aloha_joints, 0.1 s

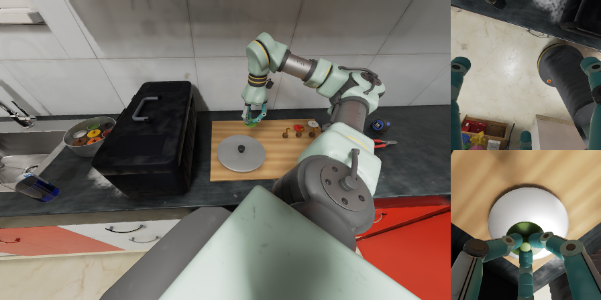R joints 104 90 -89 113 -131 129 10, 335 -502 172, 0 -1 -100, -84 54 -1, 10, tips 0 -13 145, 11 6 146, -11 6 145. L joints 135 22 -113 62 -102 135 -104, 521 191 435, 0 0 -100, 0 -100 0, 142, tips 0 82 147, 71 -41 147, -71 -41 147. Torso joints 352. Base. Head -48 48. Camera 78 -61 545, 45 -50 -75, -74 -67 0
[2.364, 0.389, -1.977, 1.079, -1.786, 2.364, -1.817, 1.00, 0.000, 0.082, 0.147, 0.071, -0.041, 0.147, -0.071, -0.041, 0.147, 1.807, 1.564, -1.556, 1.975, -2.295, 2.259, 0.179, 0.07, 0.000, -0.013, 0.145, 0.011, 0.006, 0.146, -0.011, 0.006, 0.145, 0.352, 0.000, 0.000, 0.000, -0.836, 0.837]

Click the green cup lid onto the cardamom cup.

[2.363, 0.389, -1.974, 1.079, -1.790, 2.367, -1.818, 1.00, 0.000, 0.082, 0.147, 0.071, -0.041, 0.147, -0.071, -0.041, 0.147, 1.916, 1.435, -1.642, 2.102, -2.189, 2.232, 0.556, 0.00, 0.000, -0.002, 0.140, -0.005, -0.003, 0.136, 0.005, -0.003, 0.136, 0.352, 0.000, 0.000, 0.000, -0.836, 0.837]
